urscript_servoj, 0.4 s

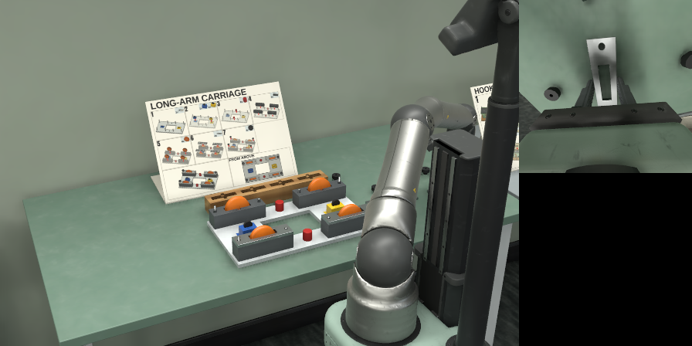R joints 129 63 -27 53 26 69 42, -496 -444 14, 0 0 -100, -24 -97 0, 41. Torso joints 466. Base. Camera 704 950 959, -35 -82 -45, -92 40 -3
servoj([2.2521, 1.1082, -0.4739, 0.9188, 0.4549, 1.1983, 0.7364])
rq_move(159)
set_torso([0.466])
set_base([0.000, 0.000, 0.0000])

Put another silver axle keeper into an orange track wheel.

servoj([2.2218, 1.0537, -0.4804, 0.9708, 0.4458, 1.2028, 0.7373])
rq_move(183)
set_base([0.000, 0.000, -0.0001])
